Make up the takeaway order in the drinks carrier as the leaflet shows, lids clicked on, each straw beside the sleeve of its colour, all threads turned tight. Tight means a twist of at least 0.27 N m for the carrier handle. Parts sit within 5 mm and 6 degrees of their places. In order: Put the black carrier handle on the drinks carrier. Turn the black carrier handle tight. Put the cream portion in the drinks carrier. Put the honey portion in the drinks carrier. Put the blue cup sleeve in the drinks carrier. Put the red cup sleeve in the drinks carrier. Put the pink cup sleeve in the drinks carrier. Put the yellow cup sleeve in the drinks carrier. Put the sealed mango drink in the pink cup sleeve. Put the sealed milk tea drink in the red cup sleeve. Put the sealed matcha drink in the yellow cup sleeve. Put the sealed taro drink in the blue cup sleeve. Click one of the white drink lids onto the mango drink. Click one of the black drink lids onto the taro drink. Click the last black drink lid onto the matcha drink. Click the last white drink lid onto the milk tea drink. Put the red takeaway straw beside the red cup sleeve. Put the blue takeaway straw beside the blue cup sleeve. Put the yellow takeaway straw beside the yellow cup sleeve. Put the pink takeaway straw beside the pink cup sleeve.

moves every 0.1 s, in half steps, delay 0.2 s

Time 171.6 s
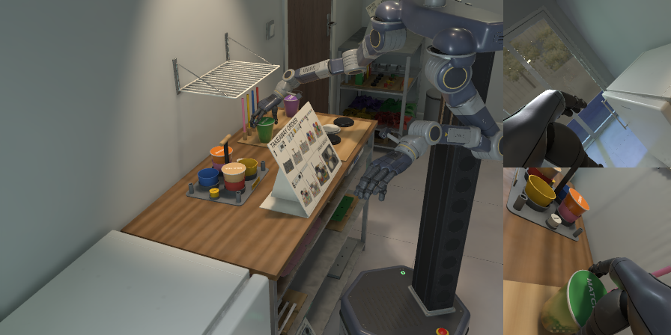C529 R507728772477597502419483444096t515482620i522610622m504612624r490543556l478541551e602656756 L574679537461587468567550555096t515512623i521394624m504394625r487393622l472396602e679677596

Ri502483502
Rt500503501i500500501m500488500
Rt500509503i500497501m500499500
Rt500522505i499490502m500496500r500500498l500500498
Rt501533505i499479502m500490500r500500497
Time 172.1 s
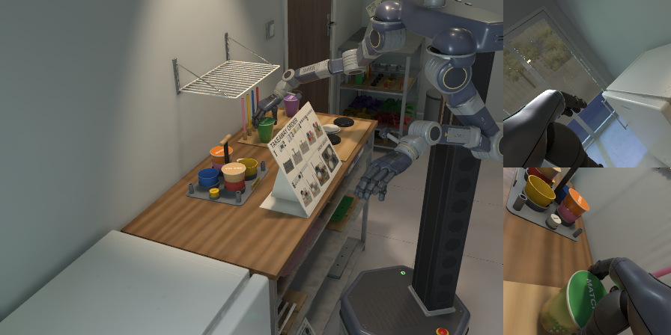C529 R507728772477597502419483444096t515486622i524601625m506593625r490541566l479539560e602656756 L574680537461587468567550555096t515512623i521394624m504394625r487393622l472396602e679677596

Rt501533504i499479502m500486499l501500497
Ri498479502r500500497
Rt501528503m500485499r500500497l501501498
Rt501527503l500500498
Rr500500497l500500498
hold
Rr500501497l500501498
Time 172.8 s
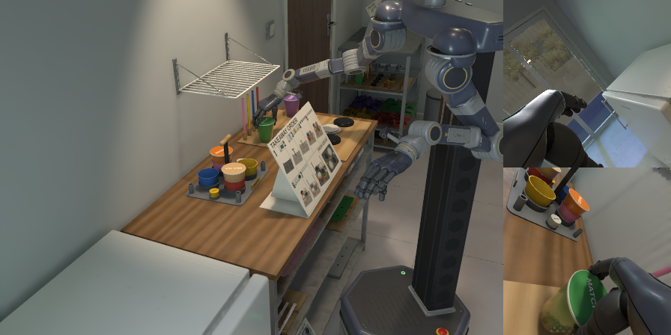C529 R507728772477597502419482444087t515494625i524598625m506593626r490541561l479540555e602656756 L574679537461587468567550555096t515512623i521394624m504394625r487393622l472396602e679677596

R500496497
R502476496
R503452490t501527503r499501498l500501498e525476521
R511436465
R520432432500498500500
R520448409e549478516
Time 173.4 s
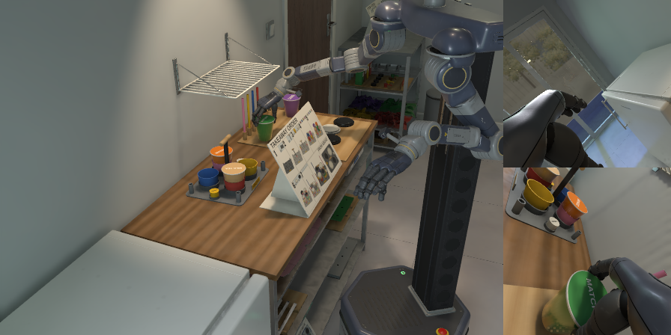C529 R507724771478597502419483444087t515494625i524598625m506593626r490542557l479541553e605654759 L574680537462587468567550555096t515512623i521394624m504394625r487393622l472396602e679677596

R515464398500498500500e532480514
R503468394e509476513
R489464399e488468514
R479462402498496501500e468462513
R473466401498494501500e448462510
